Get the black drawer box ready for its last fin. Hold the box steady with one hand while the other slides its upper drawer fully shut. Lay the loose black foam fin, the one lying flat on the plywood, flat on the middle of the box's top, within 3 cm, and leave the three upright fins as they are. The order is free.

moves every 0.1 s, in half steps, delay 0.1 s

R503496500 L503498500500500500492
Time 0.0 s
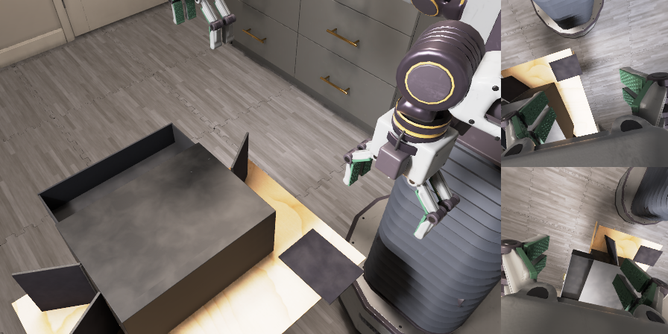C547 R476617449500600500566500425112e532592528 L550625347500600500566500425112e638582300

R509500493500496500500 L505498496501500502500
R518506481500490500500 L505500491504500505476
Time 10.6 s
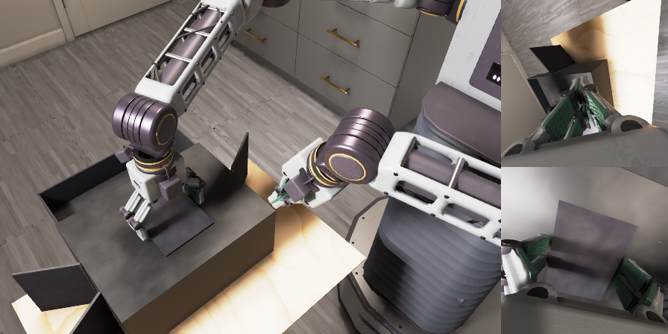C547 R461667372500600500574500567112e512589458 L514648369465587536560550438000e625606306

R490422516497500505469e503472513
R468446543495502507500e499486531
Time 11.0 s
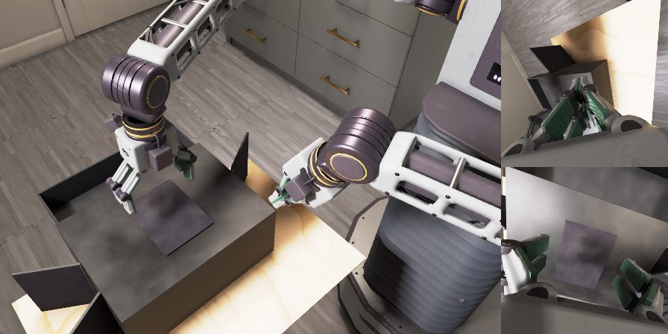C547 R455654379496600497575505566112e512583464 L514648369465587536560550438000e625606306

R436500581497500505460 L498498501
R438500579495500507460 L489502506
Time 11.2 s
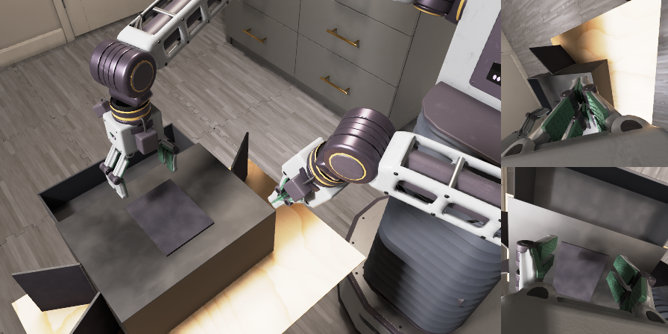C547 R447654387495600495575507566085e512584470 L514648369465587536560550438000e625606306

R438500579495500507461e499512531 L474506513
R438500582495500507500e500508526 L453514522
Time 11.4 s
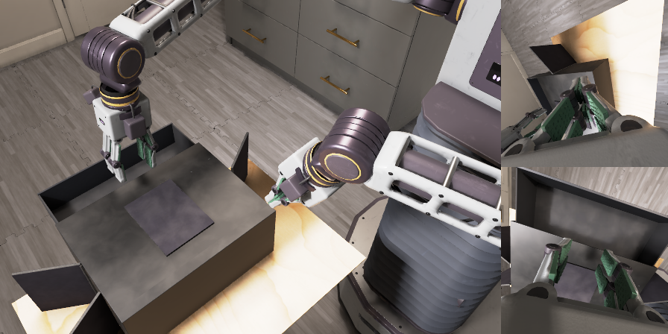C547 R442655394493600493574510566054e512586475 L512649369465587536560550438000e624606307

R438498579495502507475 L435518528
R439502581497502505500 L424524532
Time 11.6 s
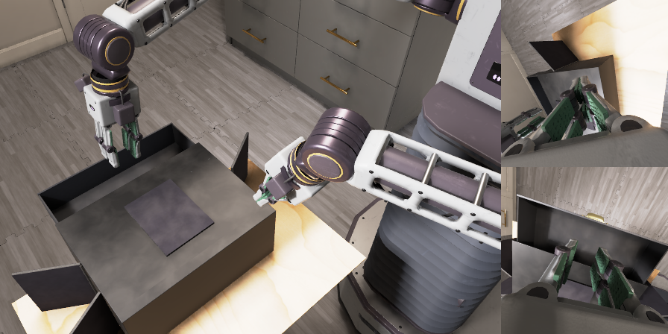C547 R435655402491599491574513566035e512586479 L507650371466587536560550438000e620606311

R439502581497500505473 L425526531
R439508578495500507500 L449536522
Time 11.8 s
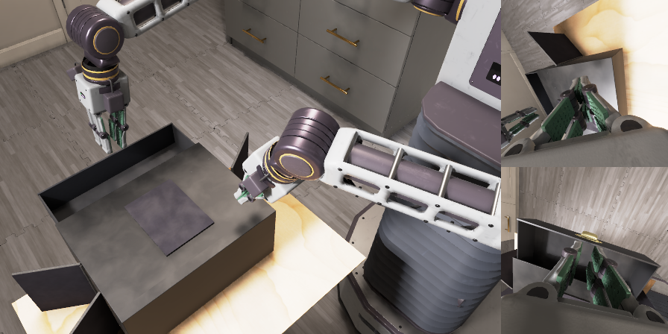C547 R426656413489599489574516565018e512588482 L496654376466587537560550438000e613608319

R446520573496500508500e497522500 L476544511
R464548548498500507500e495530491 L494538502
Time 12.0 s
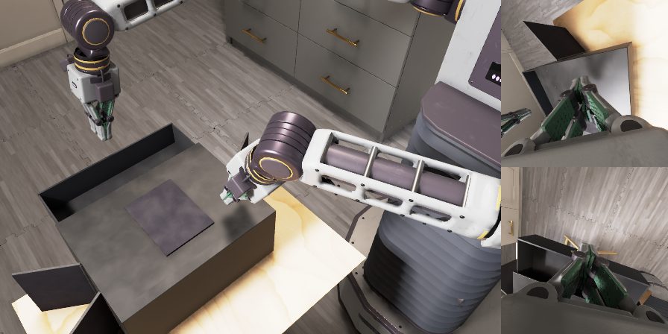C547 R420657420487598488574518565000e512591484 L492657378466587537560550438000e608609326

R483576524e496538482 L502522499
R501584504e495540481 L503514498
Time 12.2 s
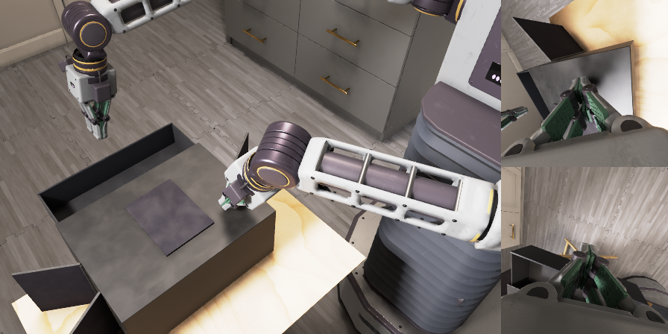C547 R415664426485598486573520565000e511593484 L491663378466587537560550438000e607612327

R511572491e495534481 L504512499
R519550482e498520484 L504506499
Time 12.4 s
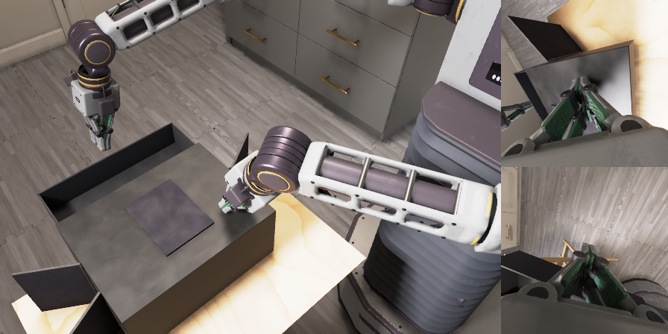C547 R414672427485598486574520565000e511597483 L491664378466587536560550438000e608612327

R524526476
R524506476 L503500500
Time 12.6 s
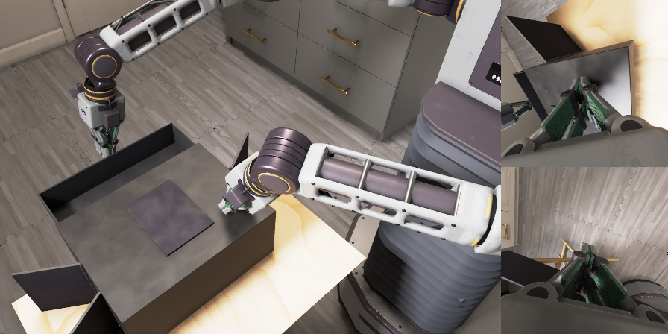C547 R416679424485598487574520565000e511599483 L491665378465586536560550438000e608613327

R524498479
R514494486
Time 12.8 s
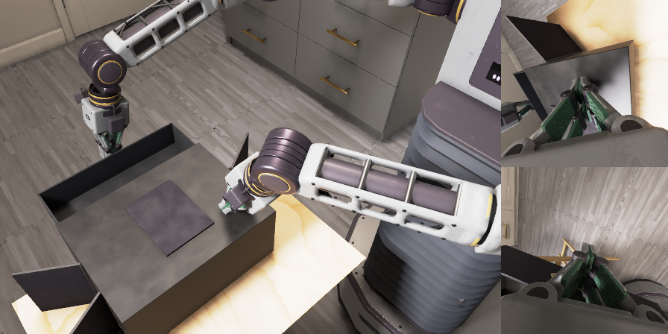C547 R419680422484598487573521565000e511599483 L491665378465586536560550438000e608613327

hold
R504496499
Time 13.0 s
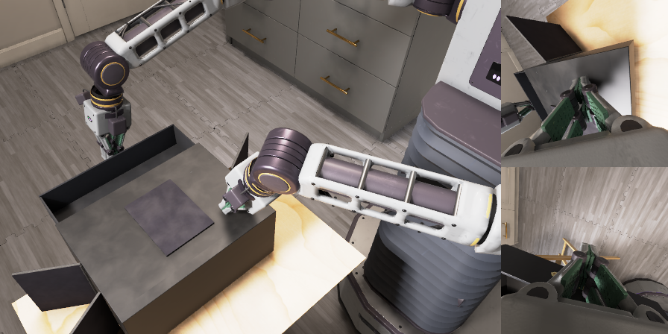C547 R420680421484598487574521565000e511598484 L491665378465586536560550438000e608613327

hold
R506496498
R512496486 L503502500
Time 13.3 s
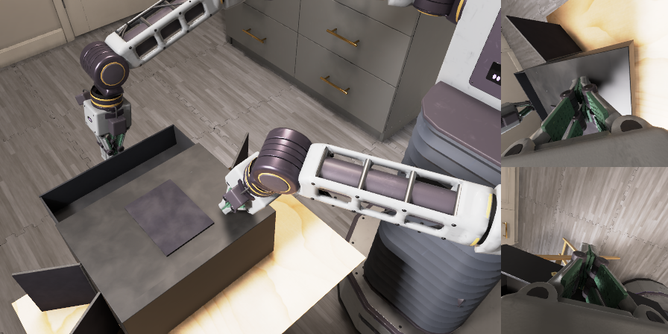C547 R420680421484598486574521565000e511598484 L491665378465586536560550438000e608613327

R522494473 L503504500
R531494458
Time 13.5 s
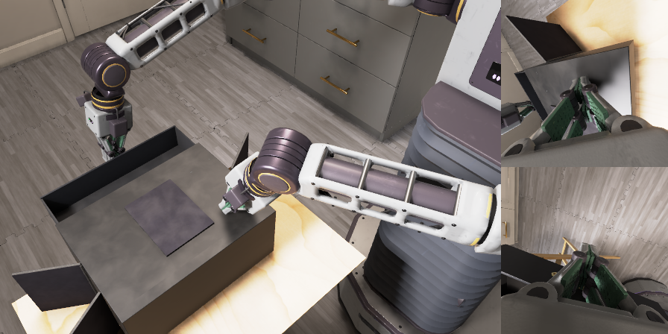C547 R421680419485598486573520565000e511598483 L491665378465586536560550438000e608613327

R536494449e499494483
R539494446498500501500e495490478
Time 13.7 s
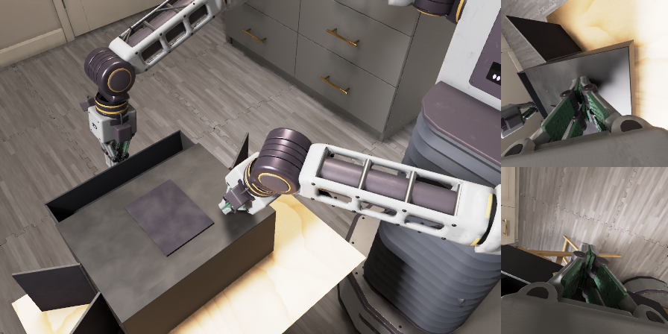C547 R424680414485598487573521565000e511598483 L491665378465586536560550438000e608613327

R537494450
R533496461
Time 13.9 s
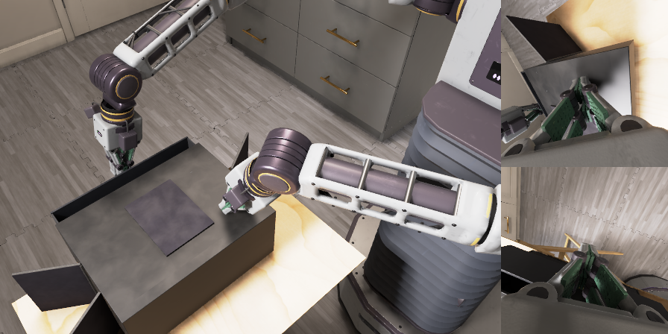C547 R429679408484598486573521564000e511596482 L491665378465586537560550438000e608613327

R525494470
R518496481
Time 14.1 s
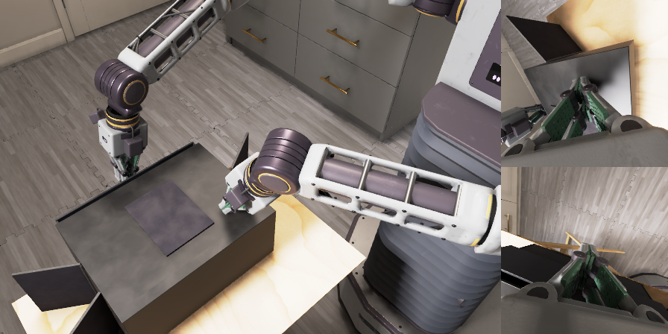C547 R431679405484598486573521564000e511595481 L491665378465586537560550438000e608613327

R511496489
R508496494
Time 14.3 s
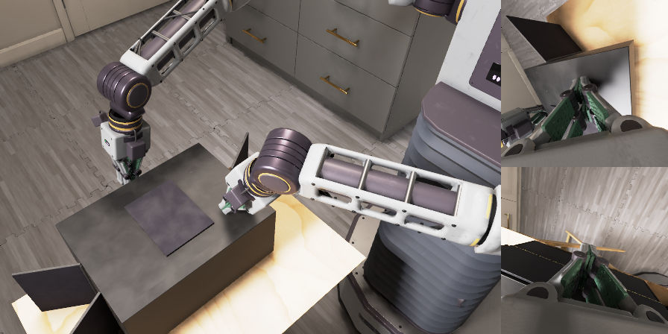C547 R433679403484598486573521564000e511595481 L491665378465586536560550438000e608613327

hold
R504496499
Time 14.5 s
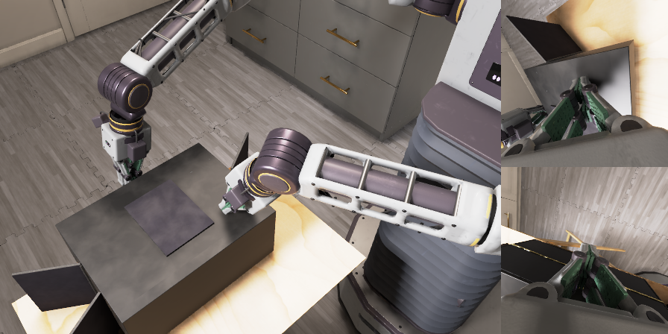C547 R433679402484598486573521564000e511595481 L491665378465586536560550438000e608613327

hold
hold
R491496515
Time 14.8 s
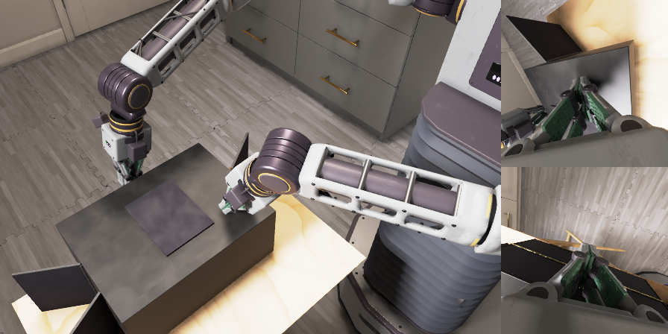C547 R434679402484598486573521564000e511595481 L491665378465586536560550438000e608613327

R481488528500500500529 L503500500
R474464535 L503484500
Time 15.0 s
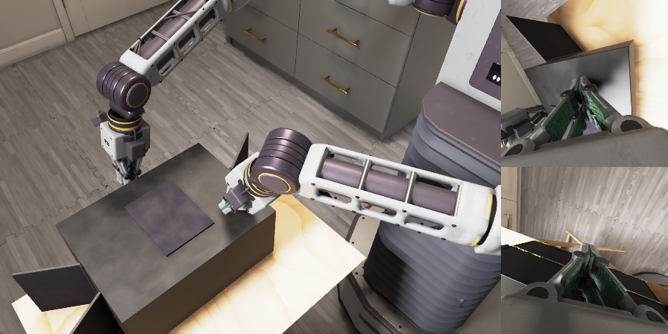C547 R432679404484598486574521564000e511595481 L491665378465586537560550438000e608613327

R473434534500500500540 L504460499498500501538
R481410525500500500540e503474500 L511426494
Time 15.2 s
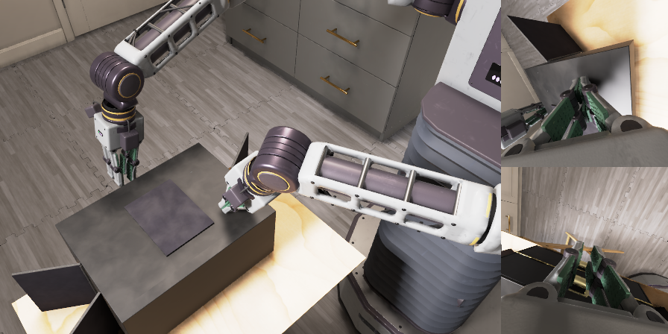C547 R429676406484598486573521564017e511595482 L491664378466587536560550438000e608613327

R493400513500500500540e503464495 L519406485500500500540
R498400507500500500540 L522400480500500500540
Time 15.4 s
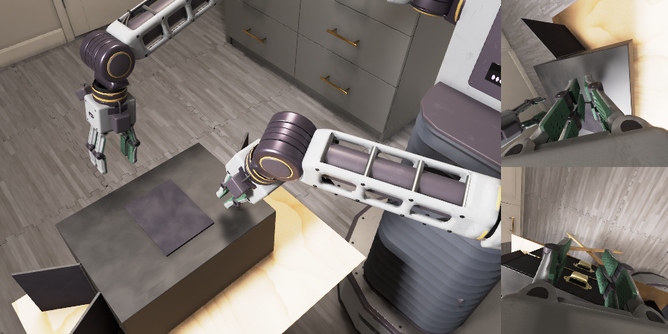C547 R427667410484598486573521564056e512592484 L491657378465587536560550437011e608609326

R498412507502500499540 L523410477500500500540
R498434507502500499525 L518430484500500500540
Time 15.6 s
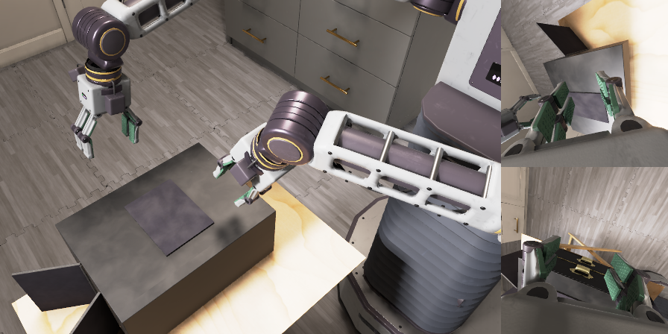C547 R426657410484598485573521564087e512588485 L494647375465587536560550438050e610604323

R500456503 L513454487502500499540
R501478502 L508474497502500499527
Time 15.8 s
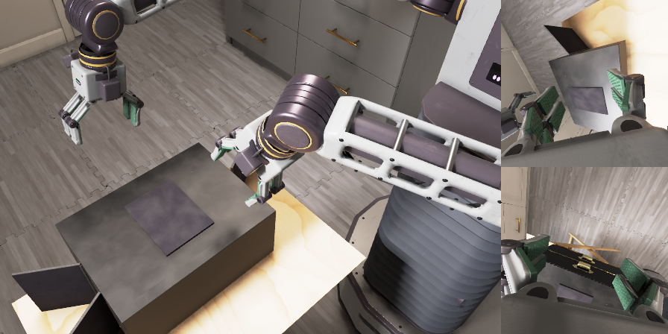C547 R426648411485598486573521565112e513586485 L496638373465586536560550438094e611601321

R503490500
hold
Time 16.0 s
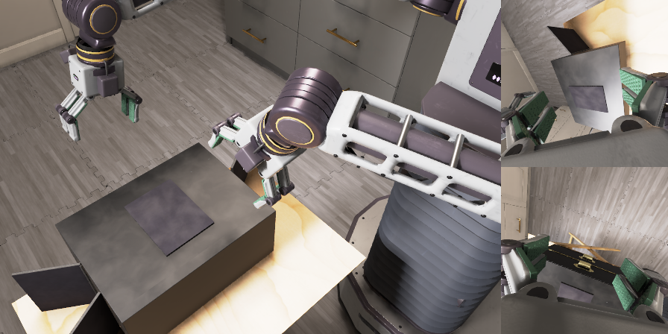C547 R425647411485598486574521565112e513586484 L496636373465586536560550438112e612600321

hold
hold
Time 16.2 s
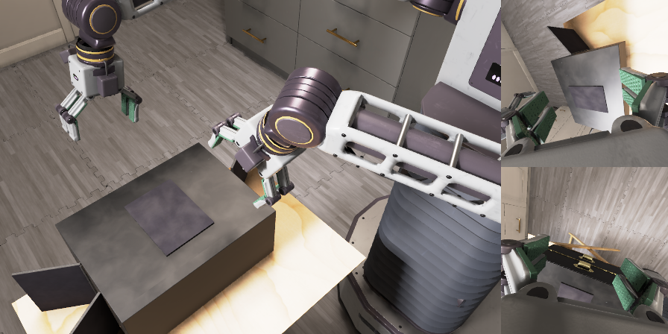C547 R425647411485598486574521565112e513586484 L496636373465587536560550438112e612600321

hold
hold
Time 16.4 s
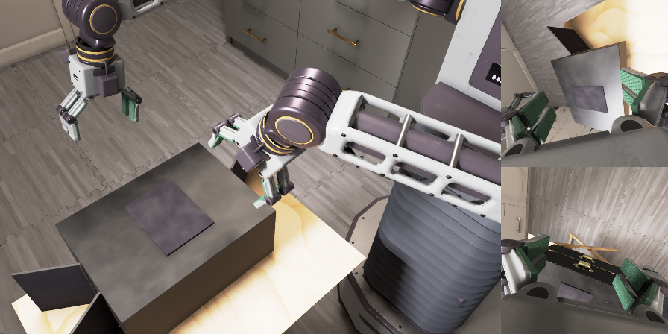C547 R425647411485598486573521565112e513586484 L496636373465587536560550438112e612600321

hold
hold
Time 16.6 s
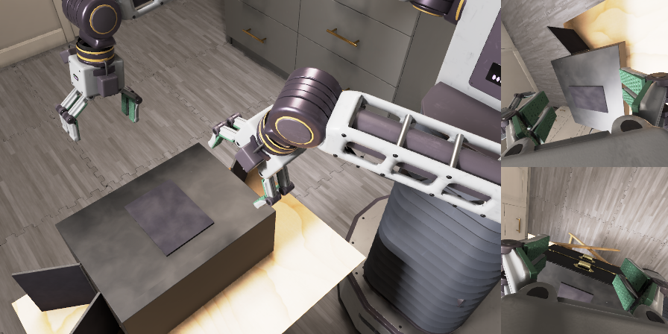C547 R425647411485598486573521565112e513586484 L496636373465587536560550438112e612600321

hold
hold
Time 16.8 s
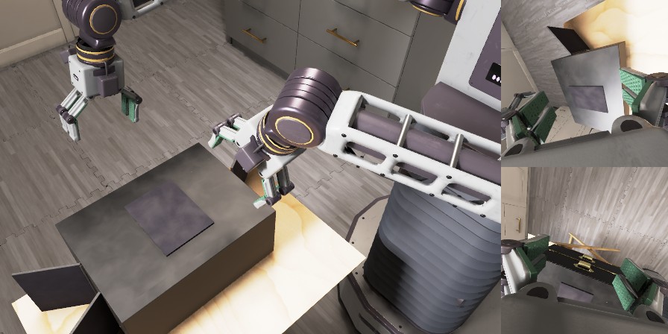C547 R425647411485598486573521565112e513586484 L496636373465587536560550438112e612600321

done
